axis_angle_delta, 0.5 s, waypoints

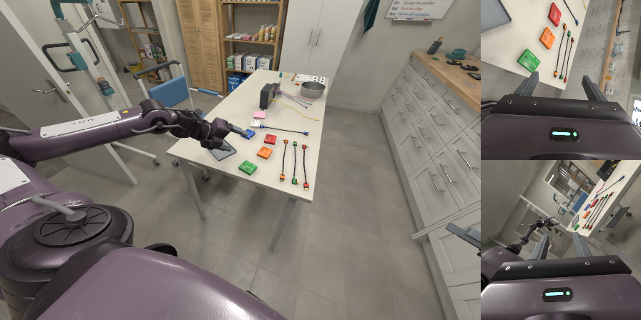R 532 -341 187, 21 97 9, 64 -7 -76, 48. L 529 303 202, 67 -46 -59, 29 -57 77, 88. Camera 124 41 591, 60 36 -71, 51 -86 0

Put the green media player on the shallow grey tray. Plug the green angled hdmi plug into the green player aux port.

right position: 5.6 11.9 0.1; rotation: -0.55 -0.61 0.56 18.6; gripper: 4.5
left position: 2.6 -3.2 -9.5; rotation: 0.83 0.16 -0.54 35.7
